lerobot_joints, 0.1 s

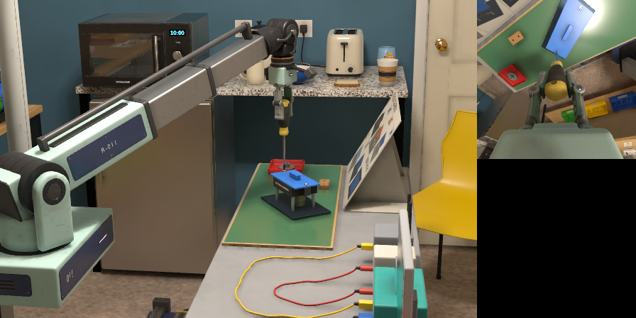R joints -57 106 194 194 -1 -105 -98, 504 685 269, 2 1 -100, -42 -91 -1, 32. Torso joints 580. Base. Camera 763 -1479 779, -17 94 -28, 98 17 -2
{"j1.pos": -56.6, "j2.pos": 105.5, "j3.pos": 194.4, "j4.pos": 194.4, "j5.pos": -0.6, "j6.pos": -104.6, "j7.pos": -98.4, "grip.pos": 34, "t1.pos": 579.7, "forward.pos": 0.0, "left.pos": 0.0, "turn_left.pos": 0.0}

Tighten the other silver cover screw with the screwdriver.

{"j1.pos": -56.7, "j2.pos": 105.0, "j3.pos": 194.0, "j4.pos": 194.0, "j5.pos": -0.8, "j6.pos": -104.3, "j7.pos": -86.5, "grip.pos": 0, "t1.pos": 579.8, "forward.pos": 0.0, "left.pos": 0.0, "turn_left.pos": 0.0}
